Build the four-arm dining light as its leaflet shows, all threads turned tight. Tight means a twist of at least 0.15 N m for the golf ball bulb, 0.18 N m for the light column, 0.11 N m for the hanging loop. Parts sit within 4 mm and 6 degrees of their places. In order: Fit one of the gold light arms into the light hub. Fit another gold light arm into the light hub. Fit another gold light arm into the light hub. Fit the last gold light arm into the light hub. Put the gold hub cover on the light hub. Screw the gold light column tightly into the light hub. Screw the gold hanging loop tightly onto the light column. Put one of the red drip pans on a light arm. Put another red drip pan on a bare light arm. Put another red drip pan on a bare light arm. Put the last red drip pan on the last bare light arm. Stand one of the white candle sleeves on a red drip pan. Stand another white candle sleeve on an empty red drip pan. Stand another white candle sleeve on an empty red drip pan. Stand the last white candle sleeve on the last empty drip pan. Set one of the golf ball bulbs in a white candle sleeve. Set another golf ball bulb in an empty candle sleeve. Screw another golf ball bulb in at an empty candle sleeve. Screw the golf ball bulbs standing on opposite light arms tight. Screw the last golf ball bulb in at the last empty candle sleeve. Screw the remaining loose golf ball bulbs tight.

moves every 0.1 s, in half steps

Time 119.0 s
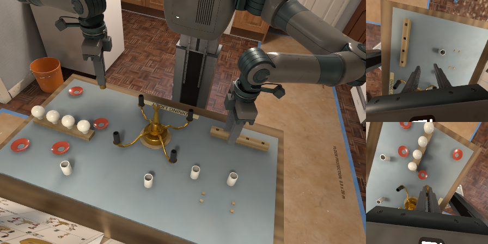C547 R446638417500600500495500600007e381584469 L551649375500600500505500400044e632588400

R630464445499458498500
R630470447499458498500
R630476447498458501500e600462408
R622486449498460501500e597454421
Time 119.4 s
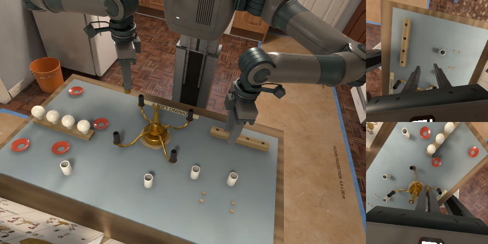C547 R470632407500600501469499595007e399580451 L551649375500600500505500400044e632588400

R608494455498464499500
R584502467499472498500
R560506476499480498500
R535508485499488498500
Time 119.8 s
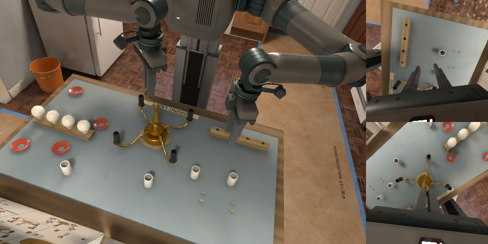C547 R486632399500600501452499587007e413575440 L552649375500600500505500400044e632588400

hold
R504500501
R499498502498500501500
hold
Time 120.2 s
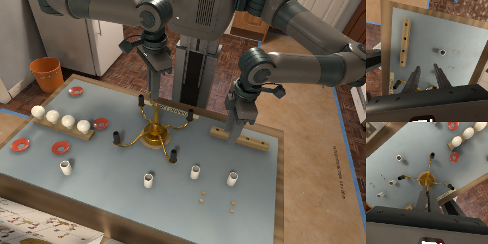C547 R489633398500600500449500586007e415576439 L551649375500600500505500400044e632588400

hold
hold
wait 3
R499498504
R502498506
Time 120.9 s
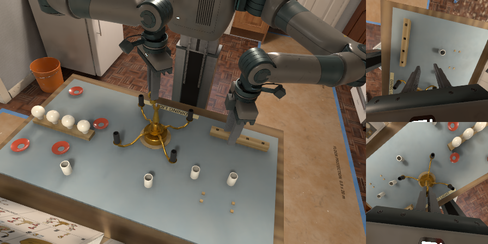C547 R489633398500600500449500586007e415576439 L551649375500600500505500400044e632588400

R504498507
R507498508
R509500510
R509502510
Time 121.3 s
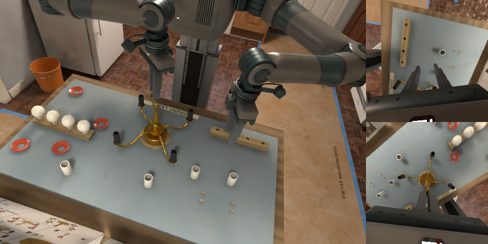C547 R490633399500600500449500586007e415576439 L551649375500600500505500400044e632588400

R509504510500498500500
R507506510
R505508509
R502510506
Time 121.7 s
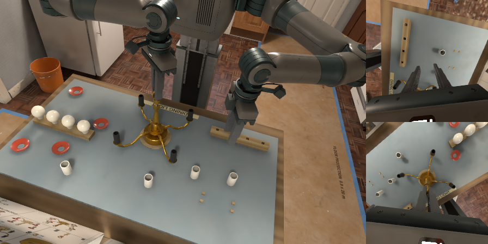C547 R491635400500600500449500586007e416577438 L551649375500600500505500400044e632588400

R501510504
R499512502
R499512502
R499512502
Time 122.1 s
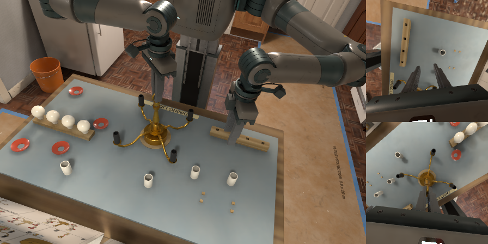C547 R492637400500600500449500586007e416578438 L551649375500600500505500400044e632588400

R499510502
R499510504
hold
R499498504
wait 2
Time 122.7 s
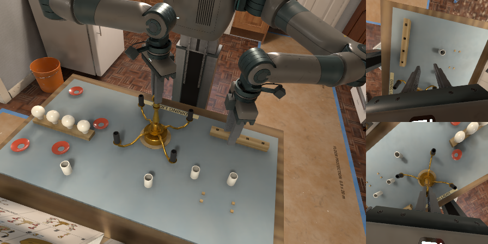C547 R491639400500600500449500586007e416579439 L551649375500600500505500400044e632588400

hold
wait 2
R501498504500544500500
R501498504500590500500
R501498504500622500500
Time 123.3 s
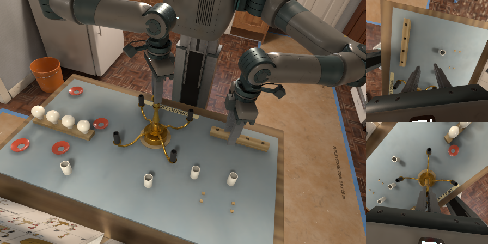C547 R491639400500600500469500595007e416579438 L551649375500600500505500400044e632588400

R501498504500628500500
R499498504500630500500
R499498504500630500500
R499498504500632500500
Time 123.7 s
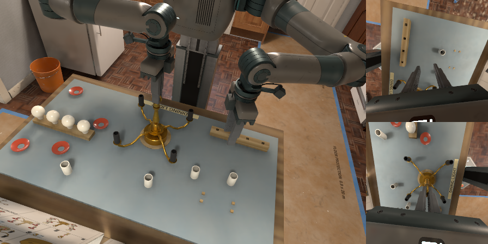C547 R491639400500600500546500589007e416578439 L551649375500600500505500400044e632588400

R499498504500632500500
R499498504500632500500
R502498506500632500500e502490499
R502498506500632500500
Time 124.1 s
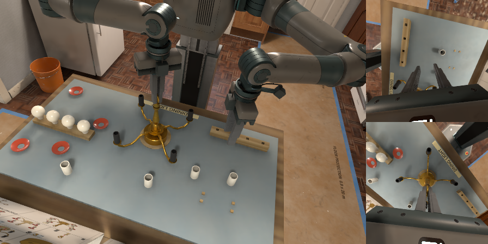C547 R491639400500600500596500529007e416577439 L551649375500600500505500400044e632588401

R502498506500630500500
R502498506500630500500
R501498504500630500500
R501498504500632500500
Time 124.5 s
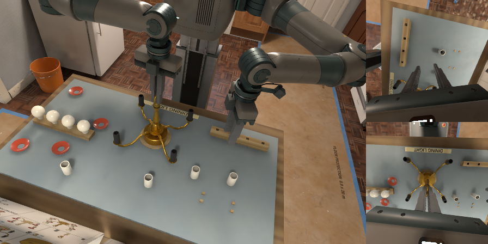C547 R491639400500600500588500452007e416575439 L551649375500600500505500400044e632588400

R501498504499632498500
R502498506499632498500
R501498504499624498500e504492499
R501498504500586500500
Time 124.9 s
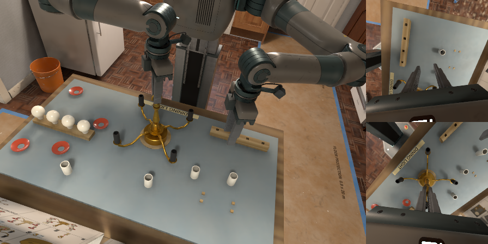C547 R491639400500600500527500404007e416574439 L551649375500600500505500400044e632588401

R501498504500544500500
hold
hold
hold
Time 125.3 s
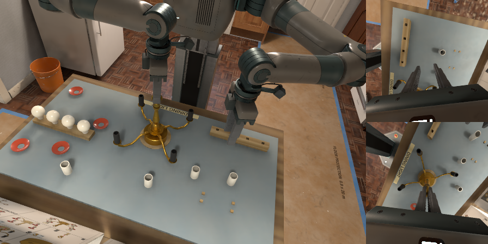C547 R491639400500600500508500400007e416573439 L551649375500600500505500400044e632588401

R499498502
hold
hold
hold
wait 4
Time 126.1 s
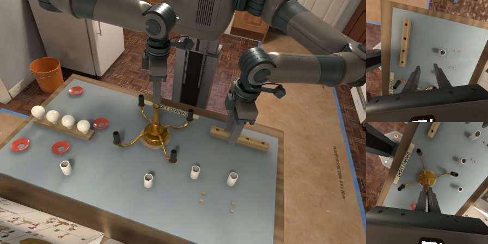C547 R491639400500600500508500400007e416573439 L551649375500600500505500400044e632588400

R499498502500500500540
R501498504500500500540
R501498504500500500527
R501498504
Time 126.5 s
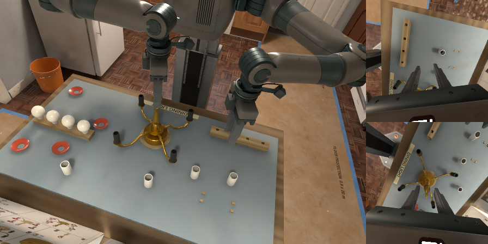C547 R492639400500600500508500400048e416573439 L551649375500600500505500400044e632588401

hold
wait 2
R499498504500472500500
R499498504500426500500
R499498502500388500500
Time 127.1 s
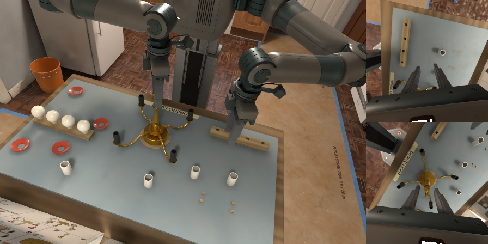C547 R492639401500600500525500403048e416574439 L551649375500600500505500400044e632588400

R499498502500370500500
R499498502500366500500
R499498502499364498500
R499498502499364498500
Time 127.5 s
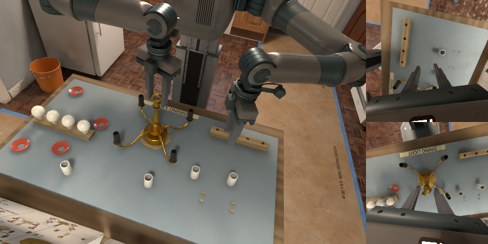C547 R492638400500600500587500451048e416576439 L551649375500600500505500400044e632588400

R499500502500364500500
R499500502500364500500
R499498502500364500500
R499498502500364500500
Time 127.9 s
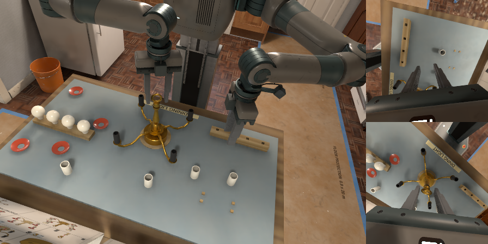C547 R492639400500600500595500532048e416578438 L551649375500600500505500400044e632588400

R499498504500364500500
R499498504500364500500
R499498504500364500500e500500500
R499498502499364498500
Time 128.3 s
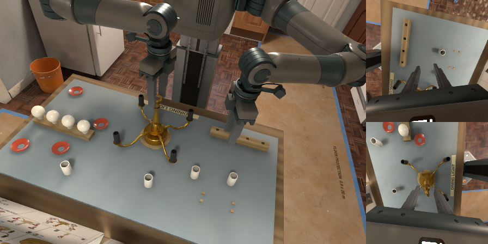C547 R492639401500600500540500592048e416579438 L551649375500600500505500400044e632588400

R499498502500366500500
R499498502500366500500
R499498502500364500500
R499498502500364500500
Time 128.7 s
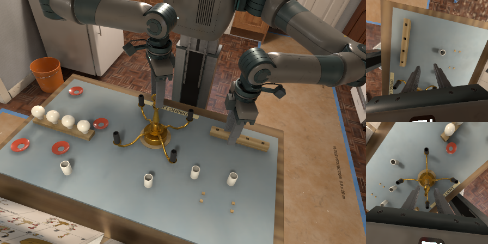C547 R492639400500600500459500591048e416579438 L551649375500600500505500400044e632588400

R499498502500364500500
R499498502500364500500
R499498502500364500500
R499498502500364500500
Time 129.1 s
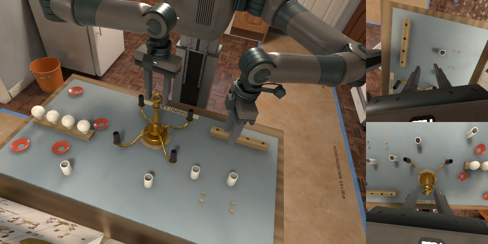C547 R492639400500600500405500530048e416581438 L551649375500600500505500400044e632588400

R499498502500364500500
R499500504500364500500
R499500504500364500500
R499498504500394500500
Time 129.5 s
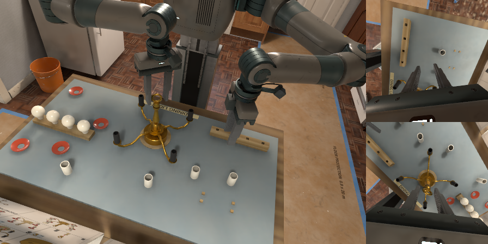C547 R492639400500600500414500450048e416582438 L551649375500600500505500400044e632588400

R499498502500438500500
hold
hold
hold
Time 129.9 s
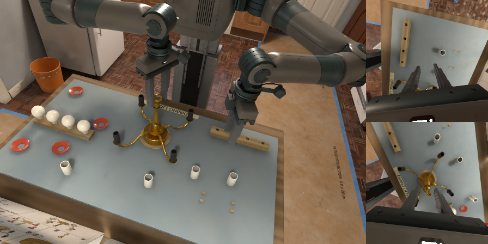C547 R492639400500600500430500428048e416582438 L551649375500600500505500400044e632588400

hold
hold
hold
R495498506
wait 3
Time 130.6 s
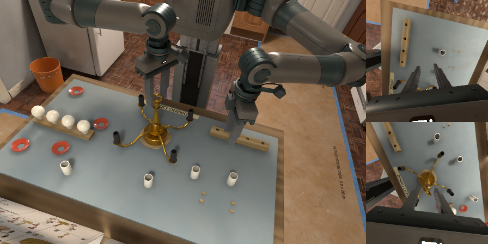C547 R491639401500600500430500428048e416582438 L551649375500600500505500400044e632588400

R499498502498500501460
R499498502498500501460
R499498502500500500460
R501498504500500500492
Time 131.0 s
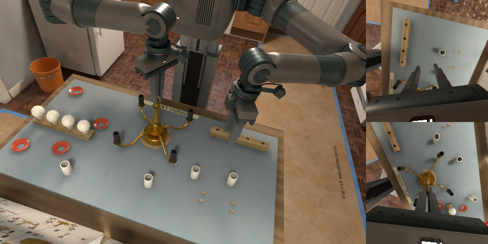C547 R491639401500600500430500428007e416582438 L551649375500600500505500400044e632588400

R501498504500500500495
hold
hold
R501498504500528500500
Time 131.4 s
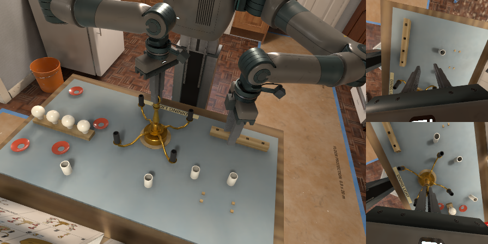C547 R491639401500600500430500429007e416582438 L551649375500600500505500400044e632588400

R501500504500574500500
R501500504500612500500e500494500
R499500504500630500500
R499500504500636500500
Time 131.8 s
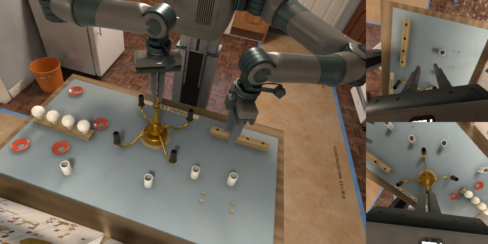C547 R491639401500600500401500487007e416581438 L551649375500600500505500400044e632588400

R499500502500636500500
R499500502500636500500
R499500502500636500500
R497500503498636501500
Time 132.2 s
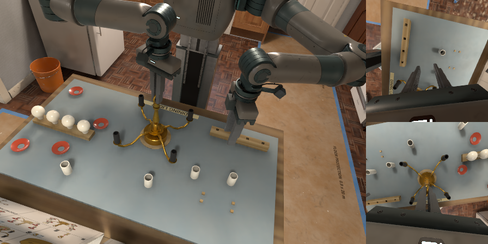C547 R491639401500600500424500565007e416580438 L551649375500600500505500400044e632588401

R497500503500636500500
R497500503500636500500
R497500505500636500500
R497500505500636500500e502492499
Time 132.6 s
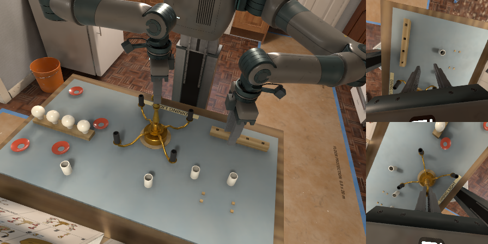C547 R492639400500600500497500600007e416580439 L551649375500600500505500400044e632588400

R497500505500636500500
R495500506500636500500
R495500506500636500500
R496500507500636500500
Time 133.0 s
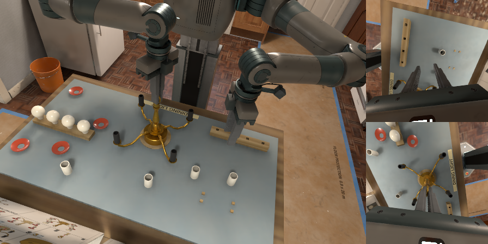C547 R491639400500600500572500569007e415578439 L551649375500600500505500400044e632588400

R498500507500636500500
R498500507500636500500
R498500507502636499500
R498500507502636499500
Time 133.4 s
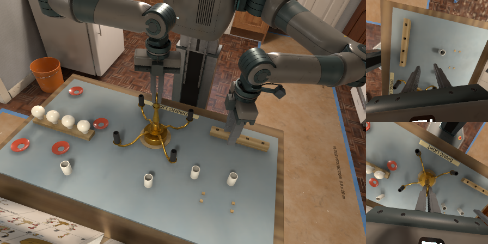C547 R491639400500600499600500493007e415577439 L551649375500600500505500400044e632588400

R498500507502636499500e502492499
R500500506502636499500
R500500506502636499500
R500500506502636499500
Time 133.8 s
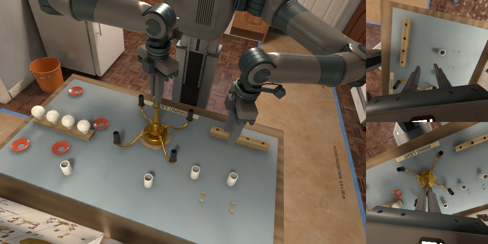C547 R491639400500600499562500421007e415576439 L551649375500600500505500400044e632588400

R500500506500636500500
R500500506500606500500
R500500506500562500500
hold
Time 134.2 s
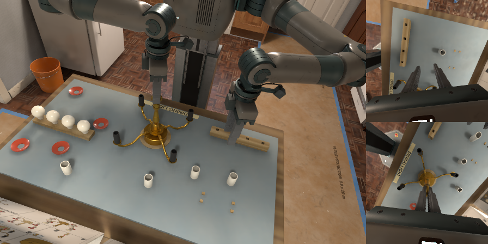C547 R491639400500600500509500400007e415575439 L551649375500600500505500400044e632588400

hold
hold
R499498502500500500500
hold
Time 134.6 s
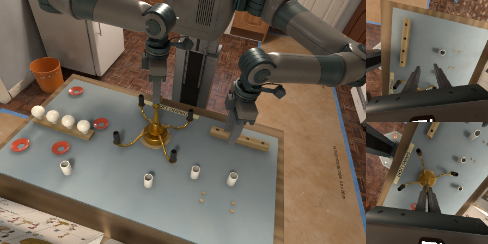C547 R491639400500600500507500400007e415575439 L551649375500600500505500400044e632588401

hold
R499498504
hold
R499498502500500500500
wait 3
R499498504500500500540
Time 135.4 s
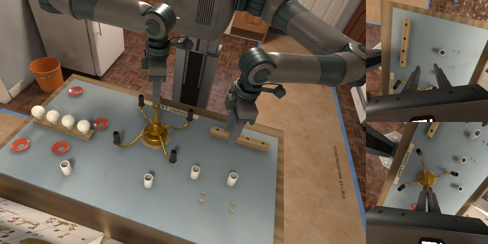C547 R491639400500600500507500400008e415575439 L551649375500600500505500400044e632588400

R499498504500498500540
R502498506500498500527
hold
hold
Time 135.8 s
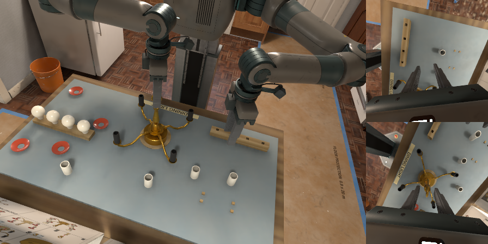C547 R491639401500600500508500400048e415575439 L551649375500600500505500400044e632588400

hold
R499498502500486500500
R499498502500444500500
R499500502500402500500
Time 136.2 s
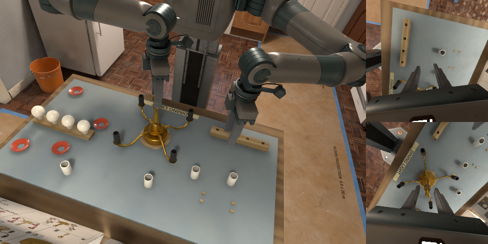C547 R491639401500600500527500404048e416575439 L551649375500600500505500400044e632588400

R499500502500376500500
R499500502500368500500
R499498504500364500500
R497498505500364500500
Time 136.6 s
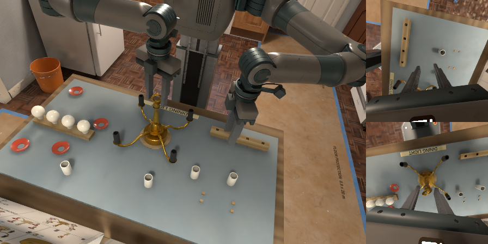C547 R491639401500600500583500444048e416577439 L551649375500600500505500400044e632588400

R499498504500364500500
R499498502499364498500
R499498502499364498500
R499498502500364500500
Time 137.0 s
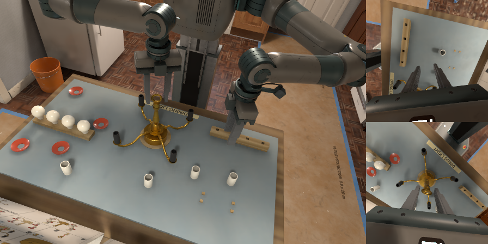C547 R491639401500600500594500534048e415578439 L551649375500600500505500400044e632588400

R499498502500364500500
R499498502500364500500
R499498502500364500500
R499498502500364500500
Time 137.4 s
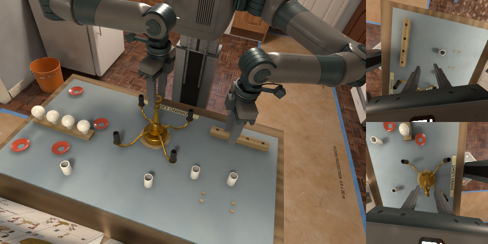C547 R491639401500600500547500588048e416580439 L551649375500600500505500400044e632588400

R499498502500364500500e500500500
R499498502500364500500
R499498502500364500500
R499498504500364500500
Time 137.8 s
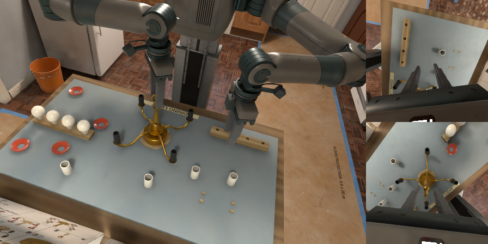C547 R491639401500600500456500590048e416580439 L551649375500600500505500400044e632588400

R499500504500364500500
R499498502500366500500
R499498502500366500500
R499498502500364500500
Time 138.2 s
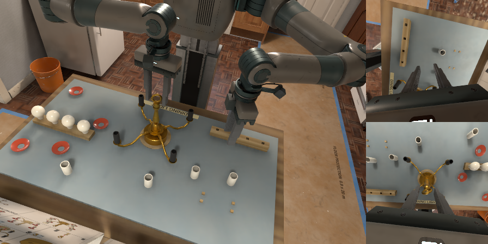C547 R491639401500600500404500529048e416581438 L551649375500600500505500400044e632588400

R499500504500364500500
R497498505500364500500
R499498502500364500500
R499498502500378500500
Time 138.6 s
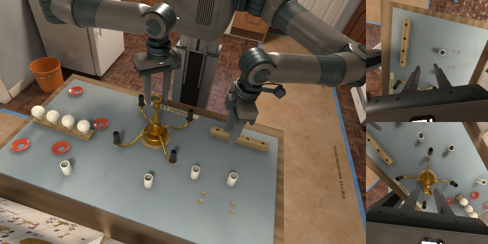C547 R491639401500600500414500448048e416582438 L551649375500600500505500400044e632588400

R499498502500420500500
R499498502500462500500
hold
hold
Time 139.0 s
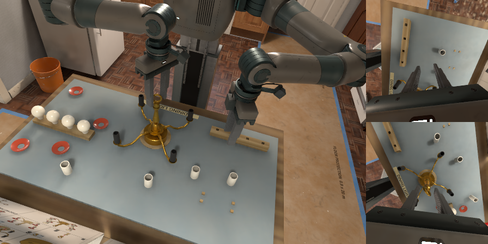C547 R491639401500600500430500428048e416583438 L551649375500600500505500400044e632588400

hold
R499498504498500501460
R499498504498500501460
R499498502500500500466
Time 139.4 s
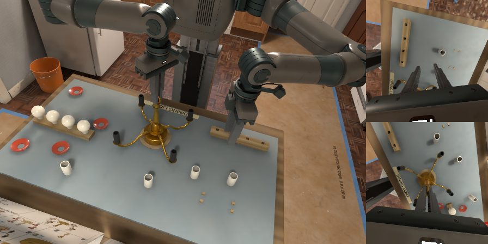C547 R491639401500600500431499428007e416582438 L551649375500600500505500400044e632588400

hold
hold
hold
hold
